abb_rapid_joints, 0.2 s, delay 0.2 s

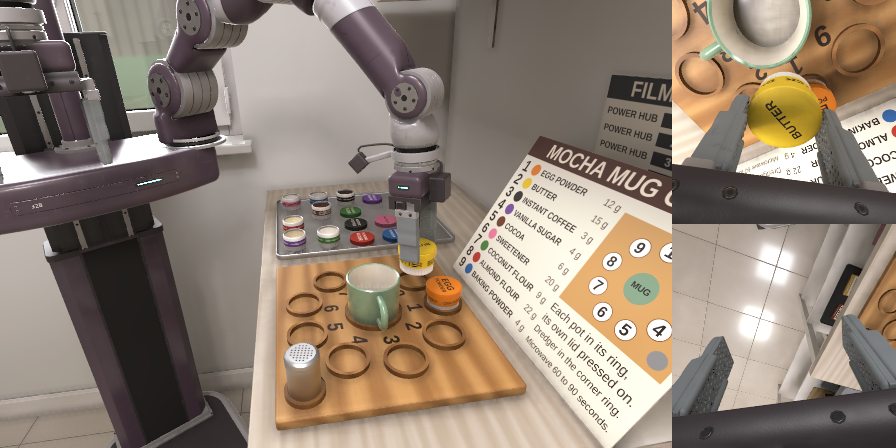R joints -24 -1 15 111 0 55 25, 345 -59 330, 0 0 -100, 0 100 0, 94. L joints 20 44 14 78 0 40 0, 524 359 147, 6 2 -100, -35 94 0, 58. Torso joints 811. Base. Camera 893 -67 436, -74 54 -41, 61 79 -5
T_ROB_R: MoveAbsJ [-24.5,-1.0,14.6,110.9,-0.1,55.5,24.5], vmax, fine, tool0;
T_ROB_R: g_MoveTo 94.0;
T_ROB_L: MoveAbsJ [20.2,44.4,14.0,77.5,0.1,40.2,0.2], vmax, fine, tool0;
T_ROB_L: g_MoveTo 58.2;
Set_torso [810.6];
Set_base [0.0,0.0,0.0];

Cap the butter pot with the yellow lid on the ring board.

T_ROB_R: MoveAbsJ [-24.5,-1.1,14.6,111.1,-0.1,55.5,24.6], vmax, fine, tool0;
T_ROB_L: MoveAbsJ [16.9,63.2,8.5,57.8,0.3,45.9,-0.4], vmax, fine, tool0;
T_ROB_L: g_MoveTo 48.2;
